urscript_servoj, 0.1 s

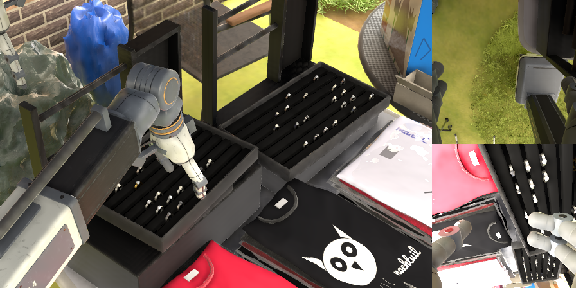R joints -18 99 134 -4 -84 -63, 636 6 298, 27 1 -96, 14 99 5, 61, tips 0 -46 145, 12 32 133, -12 32 133. L joints 27 110 142 0 -110 63, 521 412 397, 0 0 -100, 0 -100 0, 126, tips 0 75 145, 12 -74 147, -12 -74 147. Torso joints 662. Camera 23 -681 1158, 54 54 -65, 71 -70 1
servoj([-0.3199, 1.7201, 0.134, -0.0699, -1.4592, -1.1055]) # right
rq_move(132) # right
set_thumb([0.000, -0.046, 0.145]) # right
set_index([0.012, 0.032, 0.133]) # right
set_middle([-0.012, 0.032, 0.133]) # right
servoj([0.4743, 1.9170, 0.142, -0.0017, -1.9171, 1.0953]) # left
rq_move(0) # left
set_thumb([0.000, 0.075, 0.145]) # left
set_index([0.012, -0.074, 0.147]) # left
set_middle([-0.012, -0.074, 0.147]) # left
set_torso([0.662])

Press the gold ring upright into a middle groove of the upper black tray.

servoj([-0.4080, 1.6961, 0.150, -0.0802, -1.4328, -0.9780]) # right
rq_move(165) # right
set_thumb([0.000, -0.036, 0.134]) # right
set_index([0.012, 0.022, 0.131]) # right
set_middle([-0.012, 0.022, 0.131]) # right
servoj([0.4740, 1.9182, 0.142, -0.0012, -1.9184, 1.0957]) # left
